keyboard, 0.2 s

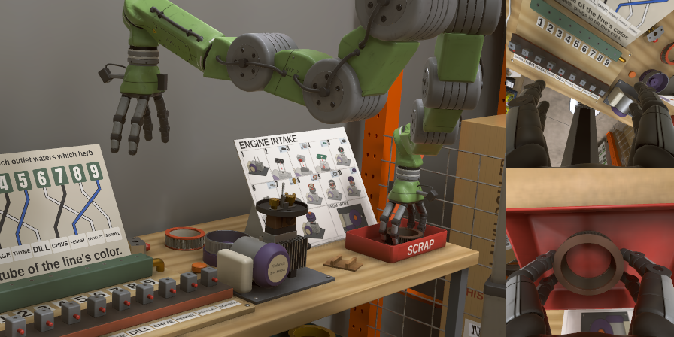R 418 607 2093, 0 100 0, -72 0 -69, 89, tips 18 -55 147, 18 51 147, -18 50 147, -18 -53 146. L -202 304 1613, 0 100 0, 31 0 95, 126, tips 18 74 147, 18 -74 147, -18 -74 147, -18 74 147. Base. Camera 635, 1 21 98, 100 -5 0

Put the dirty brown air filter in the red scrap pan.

R> z5 thumb 0 -4 0 index 0 5 0 middle 0 5 0 ring 0 -5 0
